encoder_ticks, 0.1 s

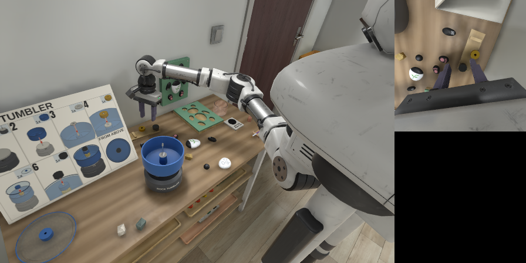R joints 17 93 -87 72 -84 93 -74, 817 212 115, -5 6 -100, 78 63 -1, 45. Torso joints 594. Base. Camera 59 410 671, 66 -40 -63, -46 -89 8
2247,3101,1063,2872,1089,3107,1210,45,594,0,0,2048

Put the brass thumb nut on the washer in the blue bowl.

2169,3086,1029,2756,1043,3082,1003,45,594,0,0,2048
